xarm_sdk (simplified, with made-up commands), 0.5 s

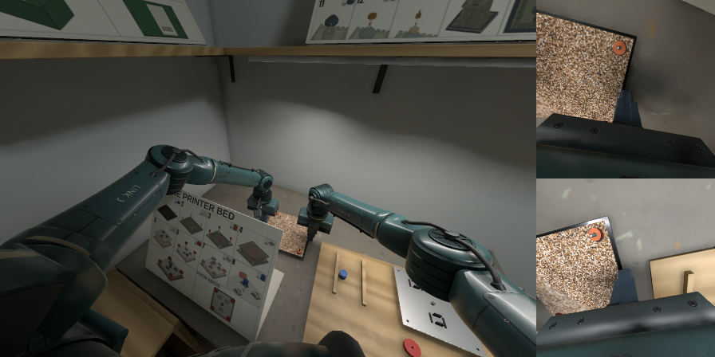R 558 19 26, 0 2 -100, -5 -100 -2, 0. L 568 207 26, -1 -3 -100, 5 100 -3, 0. Base. Camera 113 29 589, 77 27 -58, 33 -94 0
right.set_servo_cartesian([557.7, 18.6, 25.7, -178.6, -0.1, -2.8])
right.set_gripper_position(0)
left.set_servo_cartesian([568.4, 207.4, 25.6, -178.4, -0.3, 177.1])
left.set_gripper_position(0)
base.move(0.0, 0.0, 0.0)

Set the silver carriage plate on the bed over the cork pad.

right.set_servo_cartesian([557.3, 14.5, 75.1, -178.4, -0.1, -2.8])
left.set_servo_cartesian([569.0, 212.5, 76.0, -178.2, -0.2, 177.2])
left.set_gripper_position(1)
base.move(-0.1, 0.0, 0.0)
